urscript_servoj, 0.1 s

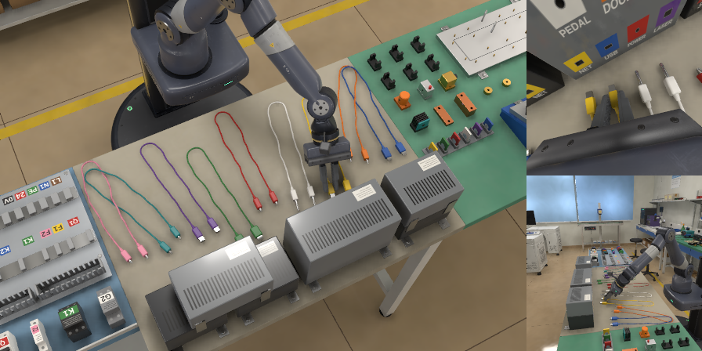R joints -21 44 77 -44 32 68, 670 144 18, 62 -16 -77, -25 -97 0, 15. Torso joints 356. Base. Camera 1267 -398 1503, -42 24 -88, 46 89 2
servoj([-0.3630, 0.7750, 1.3479, -0.7729, 0.5563, 1.1882])
rq_move(221)
set_torso([0.356])
set_base([0.000, 0.000, 0.0000])

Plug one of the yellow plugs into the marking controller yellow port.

servoj([-0.3602, 0.7645, 1.3470, -0.7528, 0.5558, 1.1544])
rq_move(255)
